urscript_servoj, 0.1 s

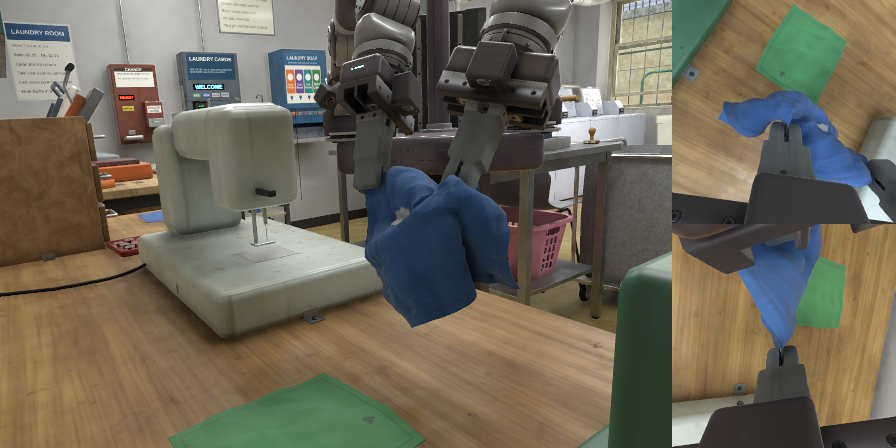R joints -20 56 -15 82 -24 29 -35, 657 -24 966, 52 -3 -86, 81 -29 50, 2. L joints -4 58 4 50 27 44 -28, 709 70 969, 41 -35 -84, -34 -92 21, 2. Torso joints 672. Camera 1152 81 1029, -94 -28 -21, -27 96 -6
servoj([-0.3418, 0.9820, -0.2610, 1.4335, -0.4172, 0.5140, -0.6065]) # right
rq_move(250) # right
servoj([-0.0763, 1.0085, 0.0647, 0.8675, 0.4653, 0.7730, -0.4854]) # left
rq_move(249) # left
set_torso([0.672])

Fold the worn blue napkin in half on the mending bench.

rq_move(245) # right
servoj([-0.0762, 1.0080, 0.0649, 0.8679, 0.4657, 0.7728, -0.4864]) # left
rq_move(247) # left
